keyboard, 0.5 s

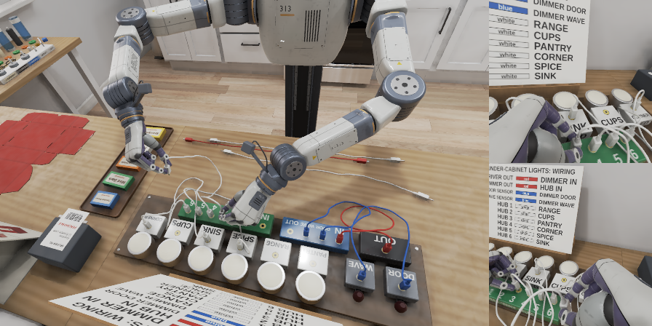R -278 523 460, 55 82 -16, -28 0 -96, 2, tips 15 36 124, 16 59 125, 7 45 62, -10 43 56, -22 42 51. L -127 615 359, -70 69 20, 27 -1 96, 2, tips 14 -34 125, 16 -56 126, 7 -45 62, -10 -43 56, -22 -42 51. Base. Camera 1485, -9 75 65, 99 12 0

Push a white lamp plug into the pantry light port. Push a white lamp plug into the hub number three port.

R> x2 L> a2 f4 x2 thumb 1 -14 -6 index 4 15 -8
